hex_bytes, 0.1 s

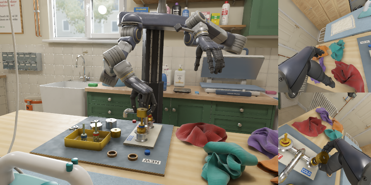R 19 208 730, 0 100 0, 98 0 -21, 37, tips 15 20 124, 24 71 125, 6 72 125, -10 43 55, -22 42 51. L 266 42 783, 0 100 0, -28 0 96, 96, tips 15 12 123, 21 -106 124, 4 -106 125, -13 -107 122, -28 -104 102. Base. Camera 352, 0 18 98, 100 -3 0

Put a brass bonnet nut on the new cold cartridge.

8017FD840800800800C57800800800800800800800800800800800800800800800800800800800800800000800800800800800800800800800800800800800800800800800800
